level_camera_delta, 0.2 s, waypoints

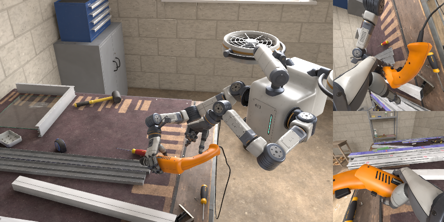R -24 966 1110, 52 77 -38, -55 -4 -83, 52, tips 13 17 124, 21 86 125, 4 83 125, -13 81 121, -27 84 109. L 98 856 1102, -39 78 -49, 44 -31 -84, 71, tips 15 12 123, 15 -104 124, 6 -44 74, -10 -40 66, -21 -39 59. Camera 1122, -1 52 85, 100 2 0

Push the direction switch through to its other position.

R500496501500500500485t510538487i500479498m500493499r500498500l499498500 L501500500500501501500t500500500i501498500m500500500r500500500l500500500
